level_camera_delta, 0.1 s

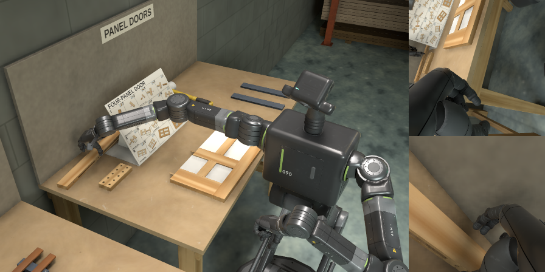R -483 1060 1416, 2 96 27, -93 -8 36, 67, tips 15 6 124, 23 87 125, 6 88 125, -10 40 66, -21 39 59. L 207 1007 863, -24 97 -7, 36 2 -93, 14, tips 15 -26 124, 15 -68 125, 6 -43 74, -10 -40 66, -22 -39 60. Base. Camera 1100, 1 57 82, 100 -1 0

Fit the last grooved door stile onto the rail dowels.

R500516499500500500499t500500500i500500500m500501500r500500499l500500500 L500500500500500500499t500500500i500500500m500500500l500500500 B500500500
